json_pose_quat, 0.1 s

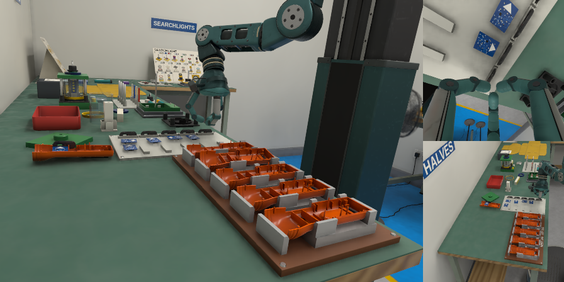R 241 -187 33, 5 -14 -99, 8 -99 14, 13, tips 0 -15 137, 13 7 136, -13 7 137. Base. Camera 537 634 225, -35 -90 -27, -94 34 8
{"arm": {"position": [0.241, -0.187, 0.033], "rotation": [0.070, 0.996, 0.041, 0.022], "gripper": 0.013, "thumb": [0.000, -0.015, 0.137], "index": [0.013, 0.007, 0.136], "middle": [-0.013, 0.007, 0.137]}, "base": [0.000, 0.000, 0.000]}

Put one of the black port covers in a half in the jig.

{"arm": {"position": [0.243, -0.185, 0.014], "rotation": [0.041, 0.998, 0.039, 0.002], "index": [0.013, 0.008, 0.137], "middle": [-0.013, 0.008, 0.137]}}
